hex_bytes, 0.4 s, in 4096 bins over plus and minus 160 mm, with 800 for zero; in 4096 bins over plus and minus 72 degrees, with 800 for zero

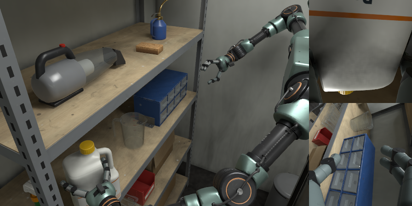R 282 544 1169, -79 38 -48, -45 -89 5, 68, tips 0 -43 146, 12 42 147, -12 42 147. L -235 618 557, -63 0 78, -78 0 -63, 126, tips 0 74 146, 12 -73 147, -12 -73 147. Camera 1741, 0 52 85, 100 0 0

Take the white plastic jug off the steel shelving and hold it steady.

80080080080080080074B8008008008008008008008008008008007FF8008008001DF8007CA803800855805800855805
